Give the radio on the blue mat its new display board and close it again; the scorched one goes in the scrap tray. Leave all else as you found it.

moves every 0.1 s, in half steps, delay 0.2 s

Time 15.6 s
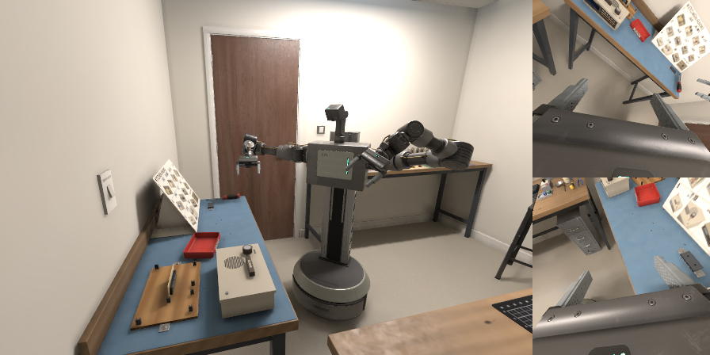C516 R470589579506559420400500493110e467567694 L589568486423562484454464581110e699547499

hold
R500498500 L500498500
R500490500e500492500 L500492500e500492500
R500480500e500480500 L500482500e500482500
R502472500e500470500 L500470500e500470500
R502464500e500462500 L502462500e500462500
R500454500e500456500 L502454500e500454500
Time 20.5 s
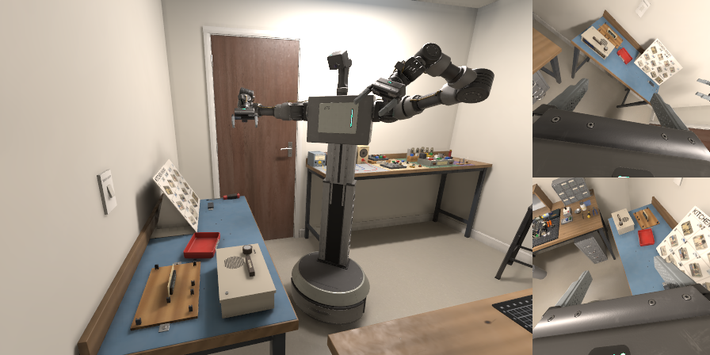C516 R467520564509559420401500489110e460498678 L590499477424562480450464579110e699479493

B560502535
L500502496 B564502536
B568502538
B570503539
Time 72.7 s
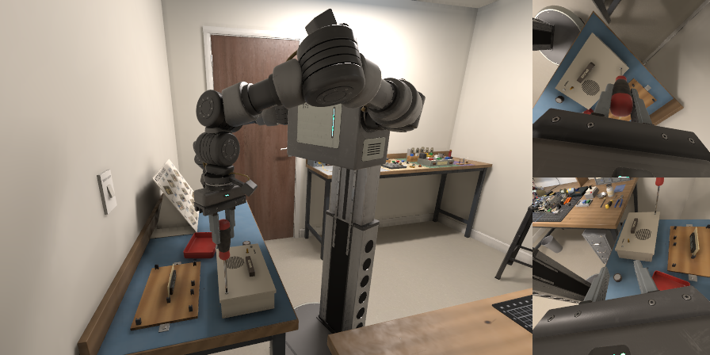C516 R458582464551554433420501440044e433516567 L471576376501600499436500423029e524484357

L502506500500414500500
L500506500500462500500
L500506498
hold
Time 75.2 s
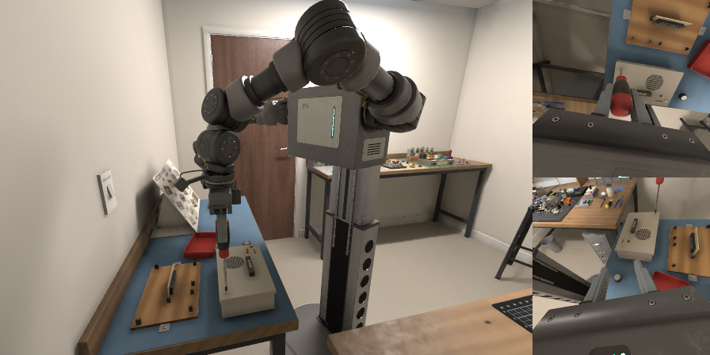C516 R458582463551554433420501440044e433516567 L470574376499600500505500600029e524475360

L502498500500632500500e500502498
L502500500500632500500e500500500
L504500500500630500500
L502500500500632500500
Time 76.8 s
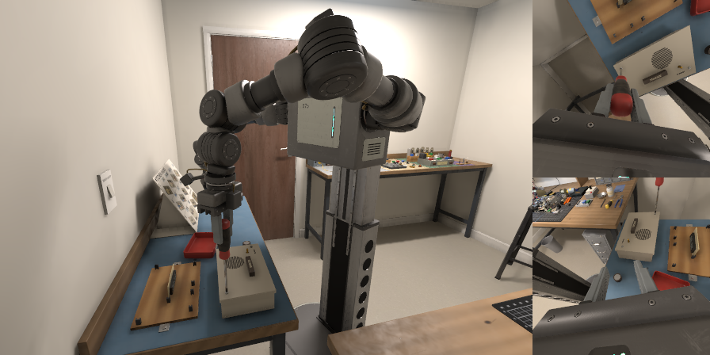C516 R458582463551554433420501440044e433516567 L471575376499600500523500597029e524483356

L498506498502366502500e500512496
L498506498502366502500e500500500
L498506498500366502500e498500502
L500506498500366502500e498508500
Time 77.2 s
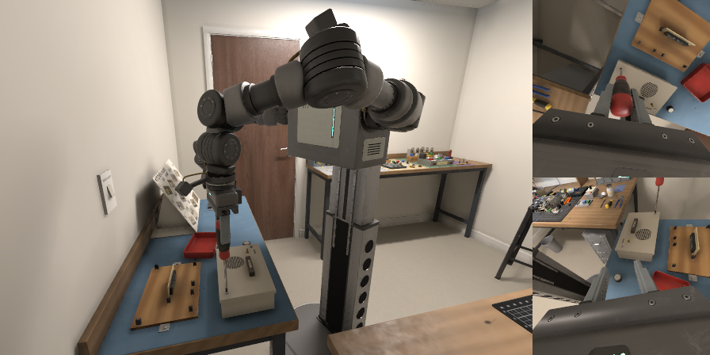C516 R458582463551554433420501440044e433516567 L471575376499600499449500586029e524485356

L500506498500364500500e500502500
L500506496500364502500e498500502
L500506498500366502500e500502500
L500506498500366502500e500500500
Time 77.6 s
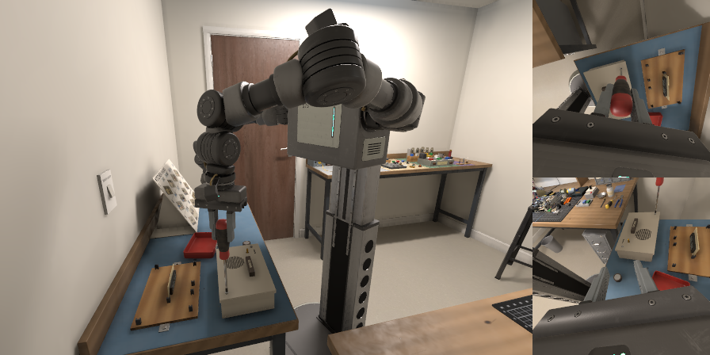C516 R458582464551554433420500440044e433516567 L471575376500600499401500513029e524485356

L500506498500366500500e500508498
L500506498500366500500e500500500
L502506500500366500500
L502506500500368500500e502500498
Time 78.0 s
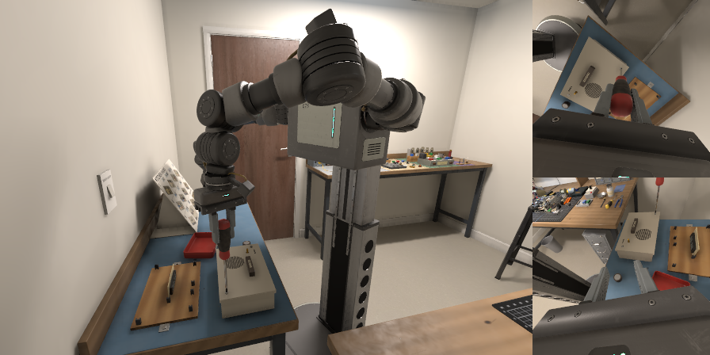C516 R458582464551554433420500440044e433516567 L471575376501600499428500431029e524484357

L502506500500392500500
L502506498500440500500
hold
L500506498
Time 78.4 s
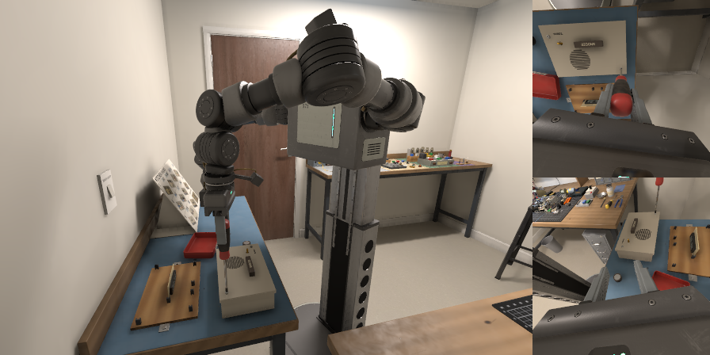C516 R458582464551554433420501440044e433516567 L471575376501600500509500400029e524485356

hold
L500504498500502500500
L502498498500510500500
L502492498500528500500
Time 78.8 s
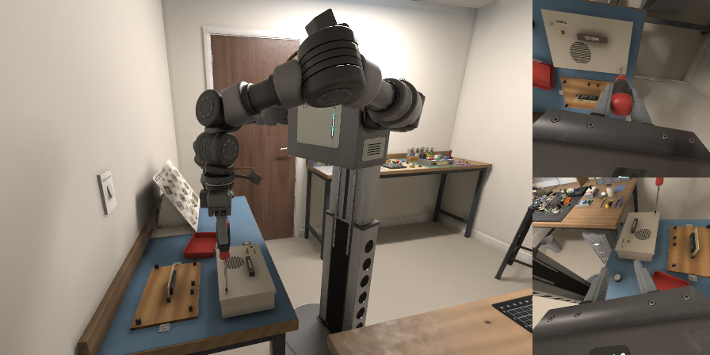C516 R458582464551554433420501440044e433516567 L471575376501600500513500401029e524485356

L500490498500566500500e500474508
L500492498500604500500e497468512
L500496500500626500500e495470514
L498498502500630500500
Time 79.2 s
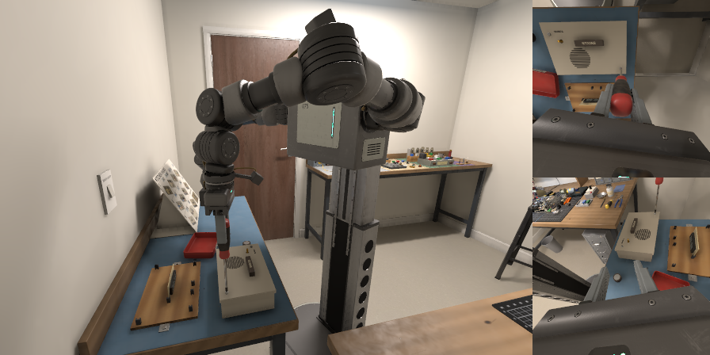C516 R458582463551554433420501440044e433516567 L471574375501600500482500402029e524481357

L498500500500630500500e495470516
L498500498500630500500
L500500500500632502500e500484506
L500500502500632502500
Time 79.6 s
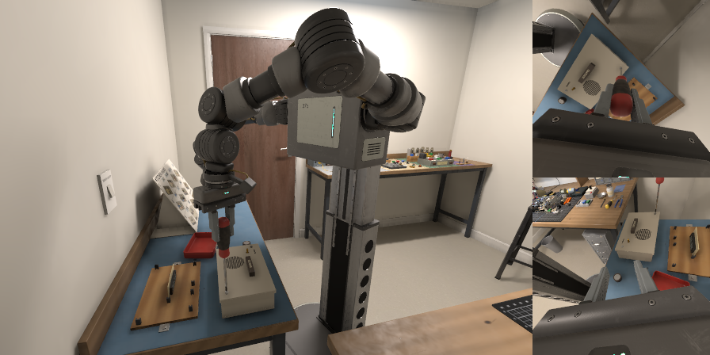C516 R458582463551554433420501440044e433516567 L471574375501600499419500442029e523477360

L500498500500632500500e502500498
L500498500500632500500e502504496
L498500502500632500500
L500500502500632500500e500500500
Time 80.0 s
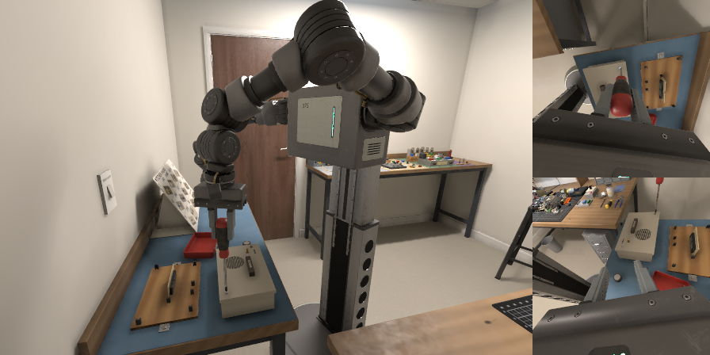C516 R458582463551554433420501440044e433516567 L471574375500600499404500527029e523474361

L500498502500632500500
L500498502500632502500e504502494
L500498502500632502500
L502500502500632500500e502504496
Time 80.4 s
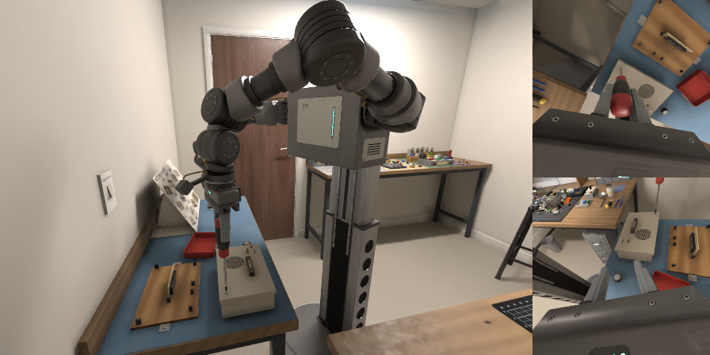C516 R458582463551554433420501440044e433516567 L470574376499600500471500596029e524474360

L502500500500632500500e500504498
L504500500500632500500e500504498
L502498500500630500500e500500500
L502498500500632500500e500500500
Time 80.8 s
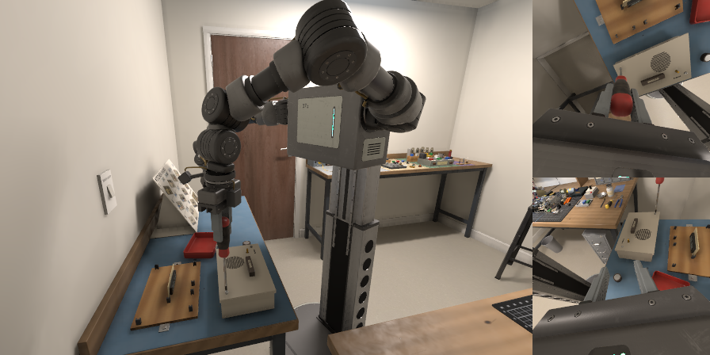C516 R458582463551554433420501440044e433516567 L471574376499600501548500588029e524474360

L502500500500632500500e500500500
L502502500500622500500
L502508500
L500512500500508500500
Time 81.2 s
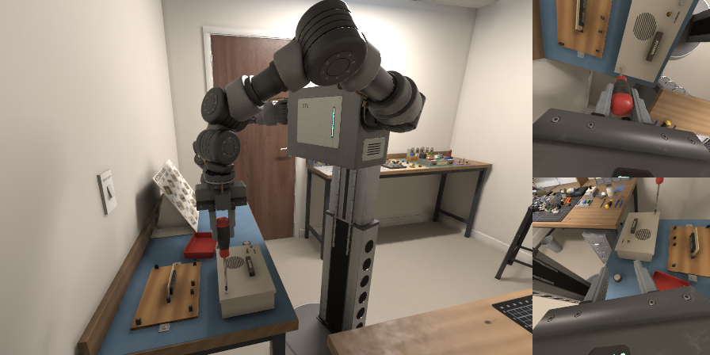C516 R458582463551554433420501440044e433516567 L471574376500600501598500518029e524474360

L500510502500440500500
L500506502500396500500
L498506500502374500500
L498506498502366500500
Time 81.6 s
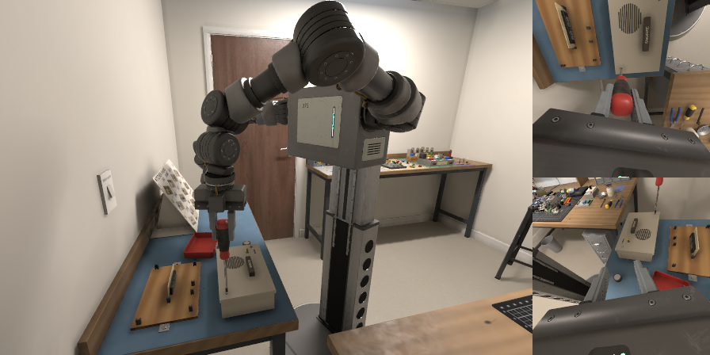C516 R458582464551554433420500440044e433516567 L471575376500600500599500511029e523476360

L498506498502364502500
L500506498502364502500e507528484
L500506498502366502500
L498506498502368502500
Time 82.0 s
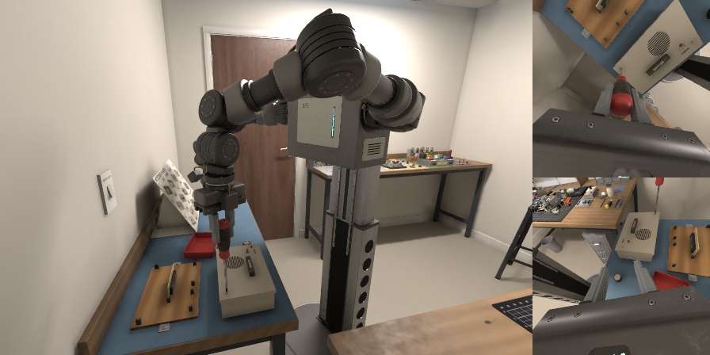C516 R458582463551554433420501440044e433516567 L471575376500600500564500577029e524481357

L498506498500366500500e500516496
L498506498500366500500e500508498
L500506498500366502500e500498500
L500506498500366502500
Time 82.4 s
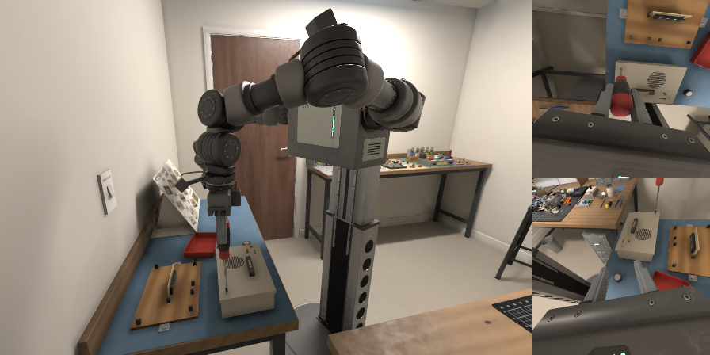C516 R458582463551554433420501440044e433516567 L471575376499600500479500598029e524485356

L500506498500366502500e500502500
L500506496502366502500e500502500
L500506496502366500500e500494502
L500506498500366500500
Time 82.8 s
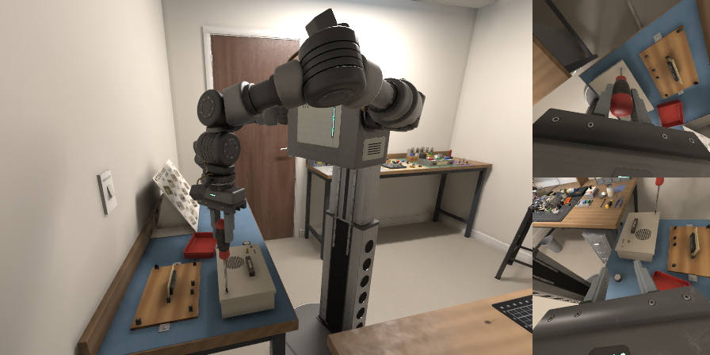C516 R458582463551554433420501440044e433516567 L471575376500600499406500535029e524484356

L500506500500366500500e498500502
L502506500500366500500e500500500
L502506498500366502500e500498500
L502506500500368500500e500508498
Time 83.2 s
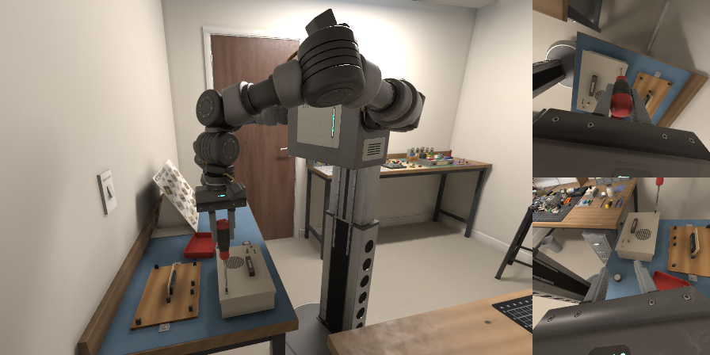C516 R458582464551554433420501440044e433516567 L471575376501600499409500459029e524484357

L500506500500366500500e500506498
L500506500500372500500
L502506500500414500500
L502506498
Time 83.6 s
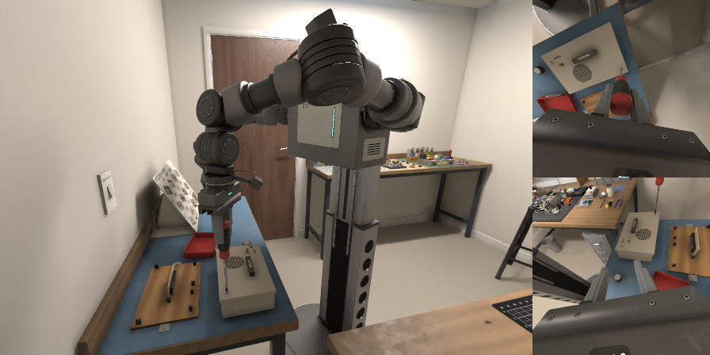C516 R458582464551554433420501440044e433516567 L471575376501600499475500403029e524484357

hold
hold
L500506498500498500500
L500502498500504500500
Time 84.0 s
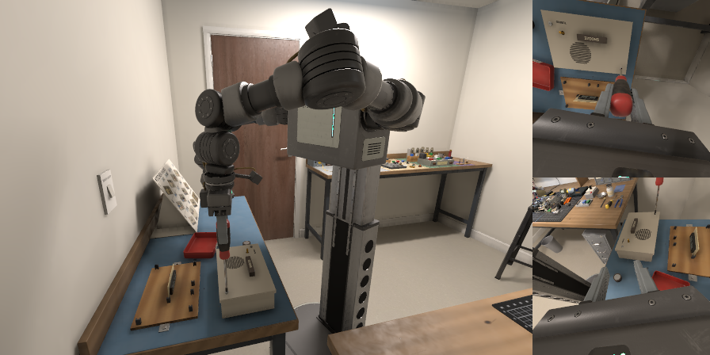C516 R458582463551554433420501440044e433516567 L471575376501600500512500401029e524486356

L500494498500514500500
L500490498500546500500e502478504
L500492498500586500500e500472508
L500496500500616500500e497468512
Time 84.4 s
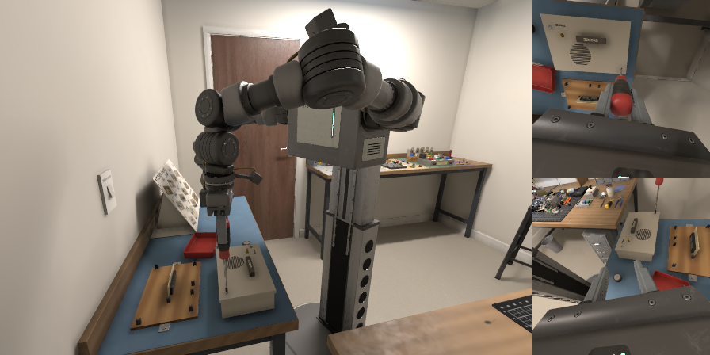C516 R458582463551554433420501440044e433516567 L471575376501600500505500400029e524486356

L500498500500630500500
L498498500500632500500
L498500500500632500500e497472514
L498498500500632502500
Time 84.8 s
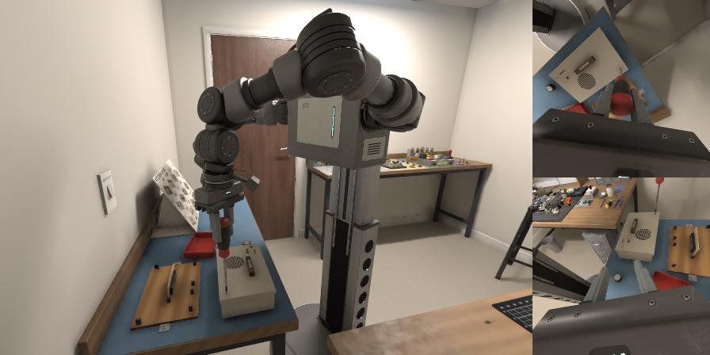C516 R458582463551554433420501440044e433516567 L471574375501600499434500425029e524480358

L500498500500630502500
L500498502500630500500e502486504
L500500502498632500500e500502498
L500500502500632500500
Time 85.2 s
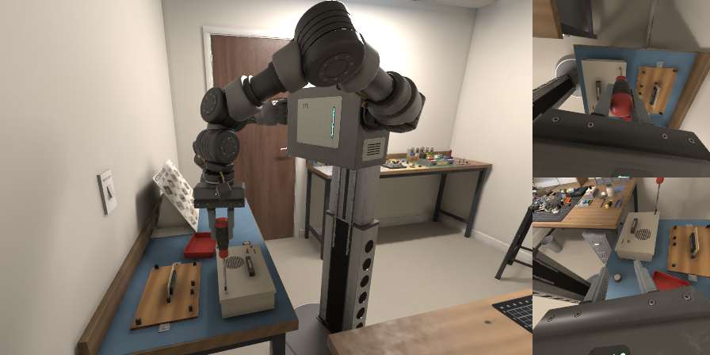C516 R458582463551554433420501440044e433516567 L471574375500600499401500516029e523474361

L500500500500632500500e502500498
L500500500500632500500
L500498502500632502500e502500498
L500498502500634502500e502502496
